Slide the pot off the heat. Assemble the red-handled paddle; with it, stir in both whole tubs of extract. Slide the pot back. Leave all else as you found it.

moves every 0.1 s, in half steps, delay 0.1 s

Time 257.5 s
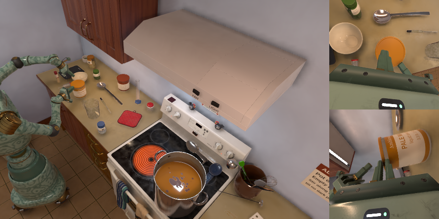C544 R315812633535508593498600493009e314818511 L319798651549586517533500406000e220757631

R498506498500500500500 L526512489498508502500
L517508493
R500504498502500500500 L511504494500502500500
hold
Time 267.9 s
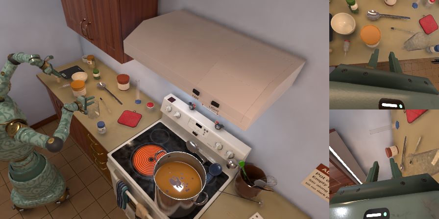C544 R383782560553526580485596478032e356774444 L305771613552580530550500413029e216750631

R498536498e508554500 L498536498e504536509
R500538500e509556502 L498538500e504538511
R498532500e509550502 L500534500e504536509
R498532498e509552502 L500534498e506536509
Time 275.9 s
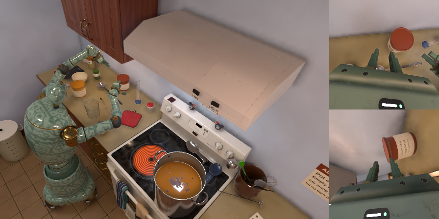C544 R417806649512517598498598483032e428804525 L386787690555580525542500409029e298776646

hold
R498498498e500470498
Re499444496
R498496498500498500500e496438499
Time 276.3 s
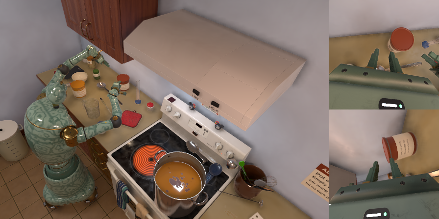C544 R416806649512517598498599483032e427798525 L386787690555580525542500409029e298776646

Re492442502
Re488444502
Re485448507
Re483448505
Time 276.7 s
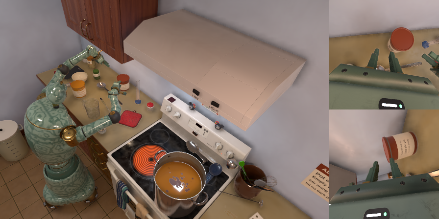C544 R416806649511517598498599483032e425786525 L386787690555580525542500409029e298776646

hold
hold
hold
R499502504
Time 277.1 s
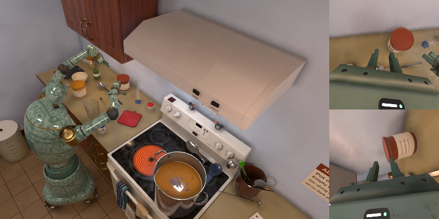C544 R416806649511518598498598483032e424782525 L386787690555580525542500409029e298776646

R498506513
R499512525
R498518533
R497522537
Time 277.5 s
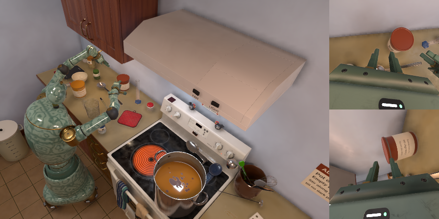C544 R416809653511518598498598482032e422785530 L386787690555580525542500409029e298776646

R497520535
R499514525
R499508515
hold
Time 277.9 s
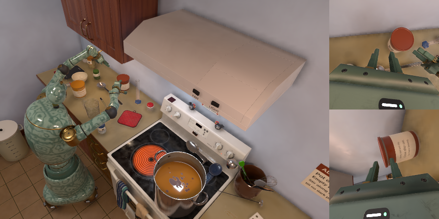C544 R416813660511518598498598482032e418789536 L386787690555580525542500409029e298776646

hold
hold
hold
R500498500
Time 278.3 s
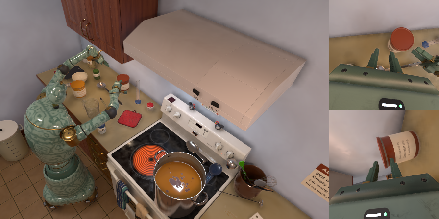C544 R416813661511518598498598482032e418790536 L386787690555580525542500409029e298776646

hold
hold
hold
R498498502
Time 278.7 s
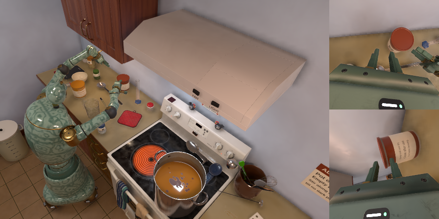C544 R416813661511518598498598483032e418790536 L386787690555580525542500409029e298776646

R499498506
R500500512
R501500516
R502500520
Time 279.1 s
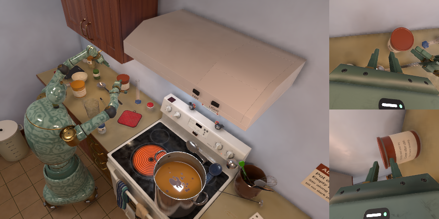C544 R416813663511518598498598482032e416790539 L386787690555580525542500409029e298776646

R502498520
R501498514
R499498506
R498498502
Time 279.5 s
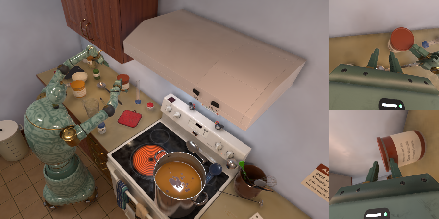C544 R417813667511518598498598482032e413791542 L386787690555580525542500409029e298776646

hold
R500498498
R499498496502502502468
R499498496
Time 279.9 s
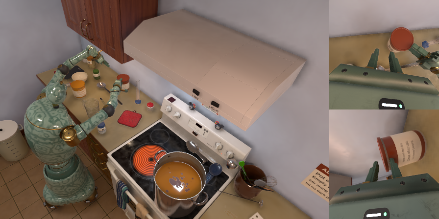C544 R417813667511518598498598483032e413791542 L386787690555580525542500409029e298776646

R498500498500500500500
hold
R498498498
hold
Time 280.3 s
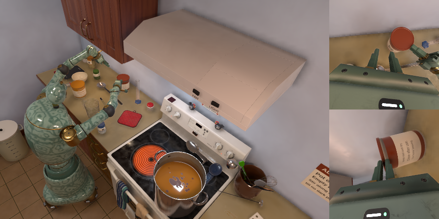C544 R417813667511517598498599483009e413791541 L386787690555580525542500409029e298776646

hold
hold
R498496500498500500500
R498492500494500501500
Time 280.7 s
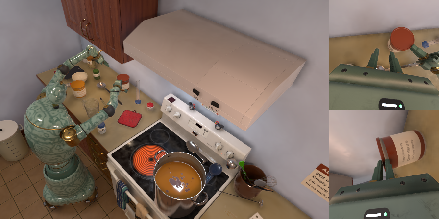C544 R417813667511517598498598483009e413791542 L386787690555580525542500409029e298776646

R496488501486498503500
R498478498484500501500
R499464494
R500458488500500500500
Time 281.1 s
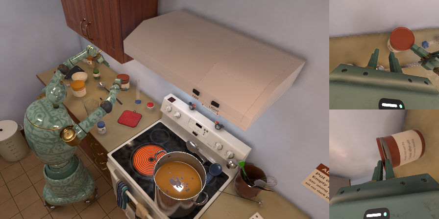C544 R416810667511525596497597475009e406778543 L386787690555580525542500409029e298776646

R494450471510500500500
R491442451516500497500
R482440426512500498500
R474440405e543450414 L500500498
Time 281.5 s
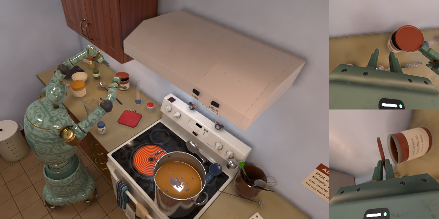C544 R415799659512519597498598481009e416774531 L386788690555580525542500409029e298776646

R470442398502498500500e529438405 L506504491
R474444395e517438407 L517510482
R488448396500502500500 L537524471
R505452397498508500500 L554536461
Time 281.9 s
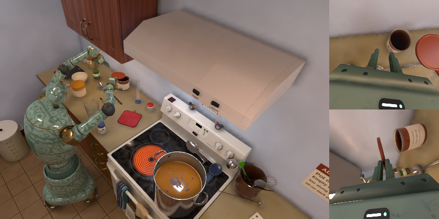C544 R410787636512517598498599483009e421761511 L389790688555580525542500409029e300778646

R531456398498514500500 L562542453
R552458400498518500500 L564542451
R560460401496520503500e504488402 L564542451
R563460402496520503500e516516403 L564542451
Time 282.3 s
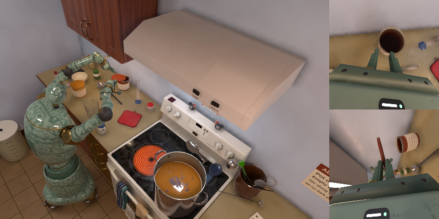C544 R418777614522519596495598482009e421754489 L403799678554580525542500409029e309782645

R564460400496520501500e519532409 L562542452
R566460400496522501500e520542413 L557540457
R564460400496522501500e520552421 L541526468
R564462400496520501500e517558430 L523516481
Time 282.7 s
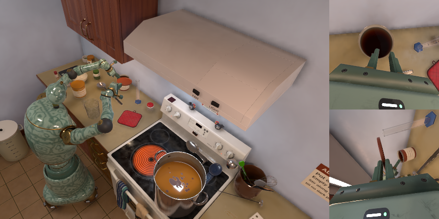C544 R434768589538522590490598480009e425763469 L417809667555580525542500409029e318785641

R564462400496520501500e510554437 L511506492
R564460398496522501500e503546442
R561462403496522501500e497534450
R558466411498520502500e494528458 L498498498
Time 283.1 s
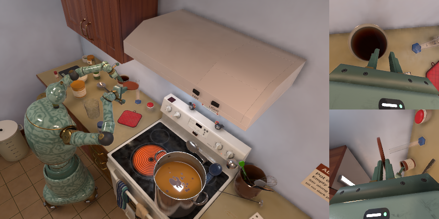C544 R446760571550524583487597479009e426773456 L418810666555580525542500409029e319786640

R544474433498514500500e497522476
R528484456498510500500e499516486
R512490479
hold
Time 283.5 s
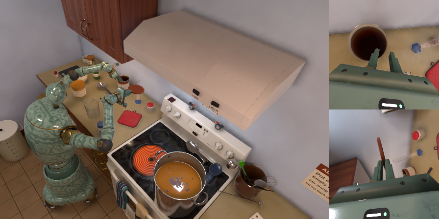C544 R455756558557526578484597479009e426777452 L418810666555580525542500409029e319786641

hold
hold
L502504502
L507508503
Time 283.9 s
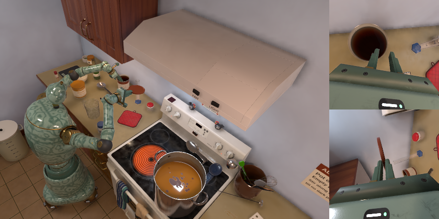C544 R455756558557526578484597479009e426777452 L418810666555580525542500409029e319786640

L513516504
L517524505
L522530506
L526530507
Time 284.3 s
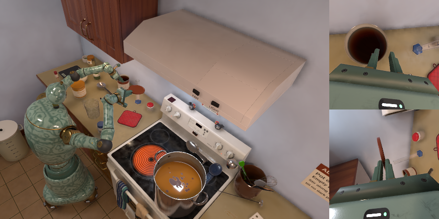C544 R455756558557526578484597479009e426777452 L422815667555580525542500409029e323789639

L523530506
L521524504
L515516503
L509510502
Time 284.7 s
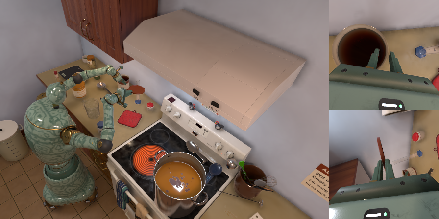C544 R455756558557526578484597479009e426777452 L427821669555580525542500409029e329792635

hold
hold
L498498500500500500471
hold
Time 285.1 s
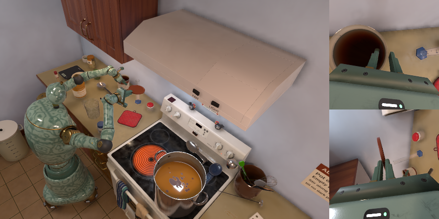C544 R455755558557526578484597479009e426777452 L428822669555580525542500409012e329792635

hold
hold
hold
hold
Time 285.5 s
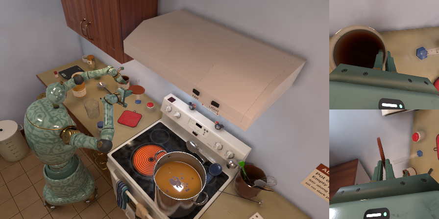C544 R455756558557526578484597479009e426777452 L428822669554580525541501409008e330792634

hold
hold
L498498500
hold
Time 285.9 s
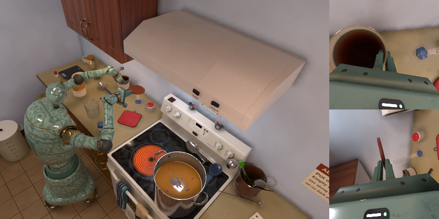C544 R455756558557526578484597479009e426777452 L428822669554580525541501409008e330792634

hold
L496496501500498502500
L494490501503498504500
L490482500508498509500
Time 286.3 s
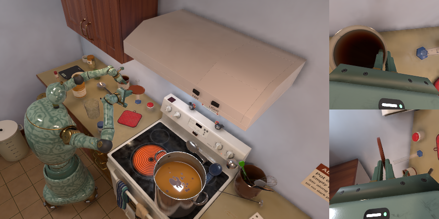C544 R455756558557526578484597479009e426777452 L428822669554580526541502409008e330791634

L487472498510498512500
L487458494510500510500
L486452490
L486460492
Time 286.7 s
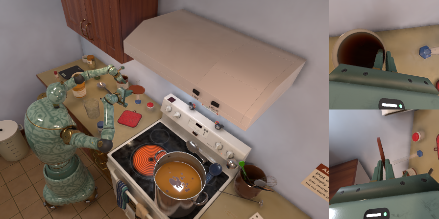C544 R455756558557526578484597479009e426777452 L426818669548583529542507409010e331787632

R497498496 L489470498507500503500
L493474497
L495478495
L495484495508500500500
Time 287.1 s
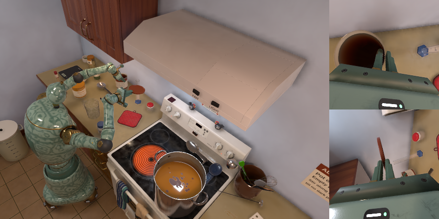C544 R455756558557526578484597479009e426777452 L425814669548583529542508409010e330785632

L495488497509500502500
hold
L495488497
hold
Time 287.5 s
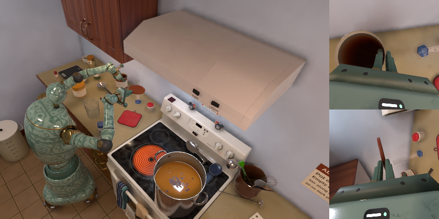C544 R455756558557526578484597479009e426777452 L425814669547583530542509410010e330785632

L493488497507500503500
L495488497
hold
hold
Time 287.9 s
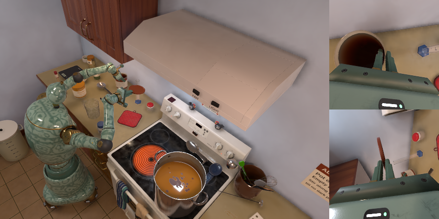C544 R455756558557526578484597479009e426777452 L425814669547583531542510410010e330785632

hold
hold
hold
hold
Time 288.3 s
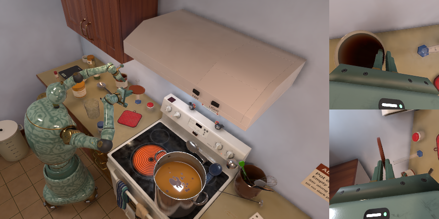C544 R455756558557526578484597479009e426777452 L425814669547583531542510410010e330785632

hold
hold
hold
hold
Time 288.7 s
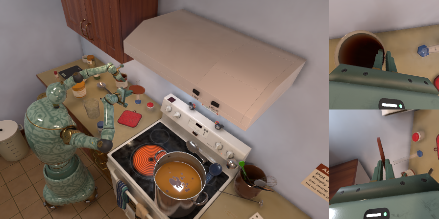C544 R455756558557526578484597479009e426777452 L425814669547583531542510410010e330785632

L495494497
L495500497
L493510497
L493518497
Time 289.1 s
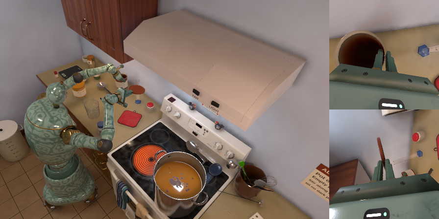C544 R455756558557526578484597479009e426777452 L425817669547583531542510410010e330786633

L497518496499500496500
L499512494496500491500
L497506494494500489500
L500510498490502490513
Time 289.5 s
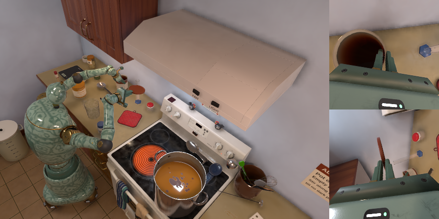C544 R455756558557526578484597479009e426777452 L425821668551581528542505410008e327790637

L500506502495502493500
hold
hold
hold
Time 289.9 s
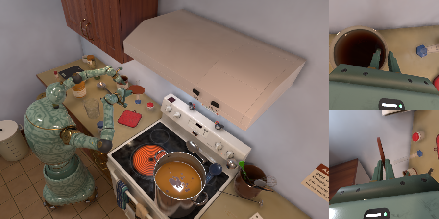C544 R455756558557526578484597479009e426777452 L425822668555580525542500409022e325792638

hold
hold
hold
hold
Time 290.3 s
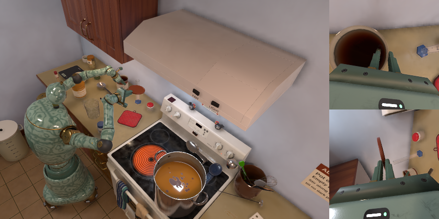C544 R455756558557526578484597479009e426777452 L425822668555580525542500409022e325792638

hold
hold
L500500498
L502504498
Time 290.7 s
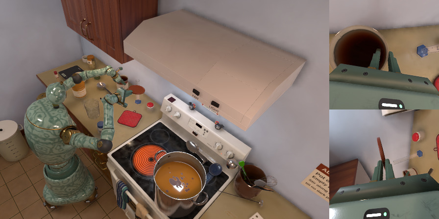C544 R455756558557526578484597479009e426777452 L425822668555580525542500409022e325792638

L504508499
L504508499
L504506497
L502504498
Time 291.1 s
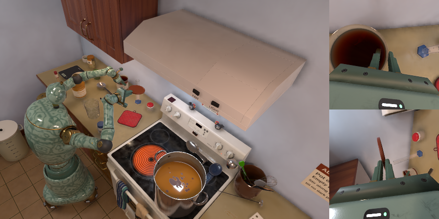C544 R455756558557526578484597479009e426777452 L426824668554580525542500409022e326793637

L500502500
hold
hold
L500498498500500500478
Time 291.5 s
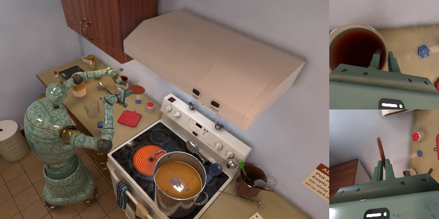C544 R455756558557526578484597479009e426777452 L426825668554580525542500409022e327793637

hold
hold
hold
hold
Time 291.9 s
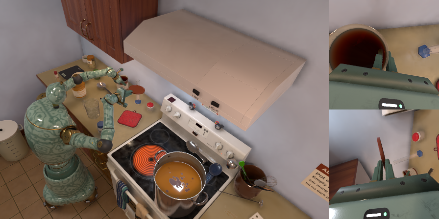C544 R455756558557526578484597479009e426777452 L426825668554580526541501409011e327793637

hold
L498494498
L495490497500498502500
L493482497501498506500
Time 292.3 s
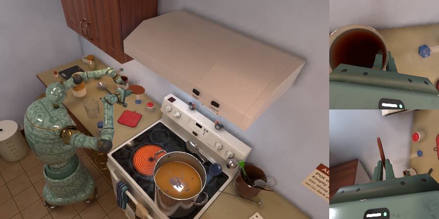C544 R455756558557526578484597479009e426777452 L426825668554580526541502409011e327793637

L491472496502498508500
L487460494505500507500
L484454493507500505500
L485458495
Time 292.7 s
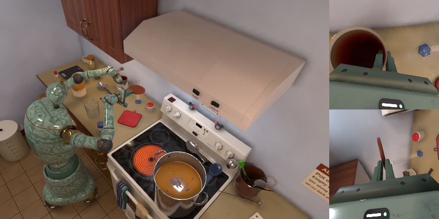C544 R455756558557526578484597479009e426777452 L425821667549583526542504409010e328789635

L489460494507502503500
hold
L495482497
hold
